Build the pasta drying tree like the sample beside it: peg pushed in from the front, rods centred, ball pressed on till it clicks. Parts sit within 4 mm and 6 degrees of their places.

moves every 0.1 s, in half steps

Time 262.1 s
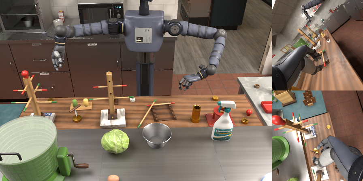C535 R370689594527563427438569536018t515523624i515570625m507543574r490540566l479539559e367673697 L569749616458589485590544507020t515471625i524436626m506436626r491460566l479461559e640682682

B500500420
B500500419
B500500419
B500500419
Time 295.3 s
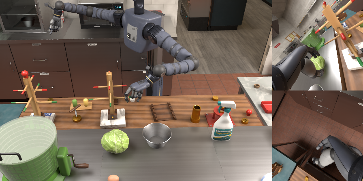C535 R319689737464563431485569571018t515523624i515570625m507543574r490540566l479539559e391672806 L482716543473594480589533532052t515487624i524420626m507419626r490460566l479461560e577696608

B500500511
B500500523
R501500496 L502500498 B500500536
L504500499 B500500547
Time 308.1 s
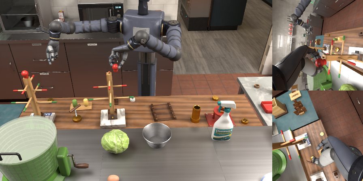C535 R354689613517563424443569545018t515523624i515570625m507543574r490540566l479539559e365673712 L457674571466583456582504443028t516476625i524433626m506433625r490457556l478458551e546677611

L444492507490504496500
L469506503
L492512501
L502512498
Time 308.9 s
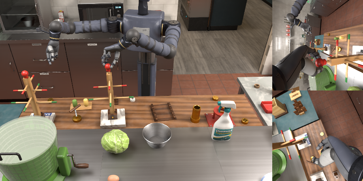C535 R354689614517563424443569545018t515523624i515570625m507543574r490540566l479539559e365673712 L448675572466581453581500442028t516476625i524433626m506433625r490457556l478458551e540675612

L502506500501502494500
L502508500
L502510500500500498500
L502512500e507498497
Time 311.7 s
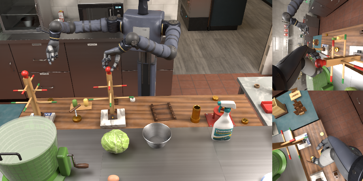C535 R354689614517563424443569544018t515523624i515570625m507543574r490540566l479539559e365672712 L449681572468583454581498441031t512479624i524433625m506433625r490457556l478458551e541678612

L500504498t500502500i500496500m500497500
Lt501503500i500496500m500496500
Lt502509499i500490500m500488500r500502504l501502502
Lt502507500i500491500r500501503l501503503
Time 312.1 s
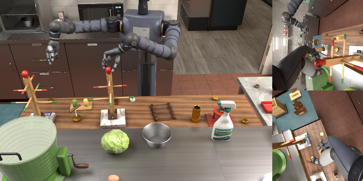C535 R354689613517563424443569545018t515523624i515570625m507543574r490540566l479539559e365672712 L449681572468583454581498441042t513483624i524427625m506426625r490458557l478459551e541678612

Lt502503500m500494500r500502507l500501504
Lr500500504l500501503
Lr500500504
Lt500499500r500500502l501500502
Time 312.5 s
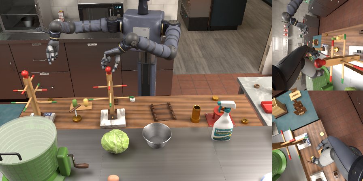C535 R354689614517563424443569545018t515523624i515570625m507543574r490540566l479539559e365672712 L449681572468583454581498441051t515487624i524421625m506420625r490459562l478461556e541678612

Lr500500502l501500502
Lr500500502
L502498500l500500502
Lr500501501
L502498502l500500502
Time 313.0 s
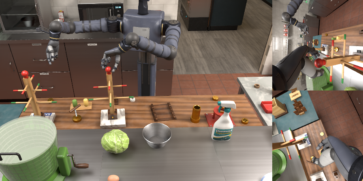C535 R354689614517563424443569545018t515523624i515570625m507543574r490540566l479539559e365672712 L449681572468583454581498441051t515486624i524421625m506420625r490459566l478461559e541678612

L503494505
L505488507
L510476514
L515464523
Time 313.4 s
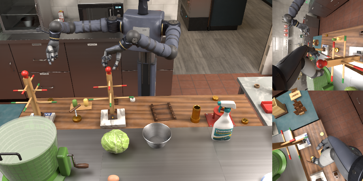C535 R354689613517563424443569545018t515523624i515570625m507543574r490540566l479539559e365672712 L450677574468583454581498441051t515486624i524421625m506420625r490460566l478461560e542677611

L521460536
L525462548
L527466561
L527470571
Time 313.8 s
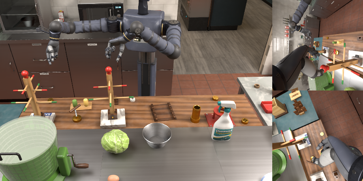C535 R354689613517563424443569545018t515523624i515570625m507543574r490540566l479539559e365672712 L456669586468583453581498441051t515486624i524421625m506420625r490460566l478461560e546675611

L523474571
L521480560
L516486541
L510492524
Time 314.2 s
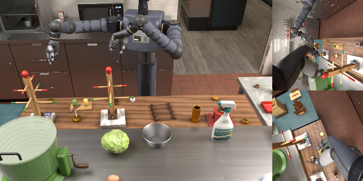C535 R354689614517563424443569544018t515523624i515570625m507543574r490540566l479539559e365672712 L460665598468583453581498441051t515486624i524421625m506420625r490460566l478461560e551675610

L504496511
hold
hold
hold
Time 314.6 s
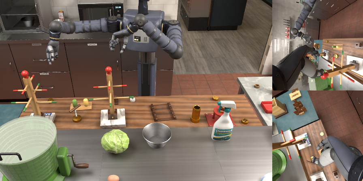C535 R354689613517563424443569545018t515523624i515570625m507543574r490540566l479539559e365672712 L460665598468583454581498441051t515486624i524421625m506420625r490460566l478461560e551675610

hold
hold
hold
hold
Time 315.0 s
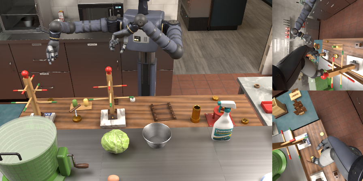C535 R354689614517563424443569545018t515523624i515570625m507543574r490540566l479539559e365672712 L460665598468583454581498441051t515486624i524421625m506420625r490460566l478461560e551675610

done
